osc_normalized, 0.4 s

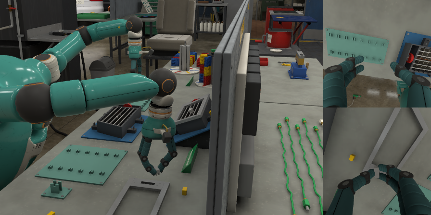R 588 -324 82, -7 -3 -100, -92 -38 7, 4, tips 0 -12 144, 12 10 146, -12 9 146. L 435 400 143, 0 0 -100, -3 -100 0, 60, tips 0 39 145, 12 -38 147, -12 -38 147. Base. Camera 663 -1210 554, -6 94 -32, 100 7 0

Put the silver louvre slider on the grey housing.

[-0.280, 0.681, -0.003, -0.008, -0.002, -0.190, 1.00, 0.000, 0.000, 0.000, 0.000, 0.000, 0.000, 0.000, 0.000, 0.000, 0.000, 0.000, 0.000, 0.000, 0.000, 0.000, 0.05, 0.000, 0.000, 0.000, 0.000, 0.000, 0.000, 0.000, 0.000, 0.000, 0.000, 0.000, 0.000]
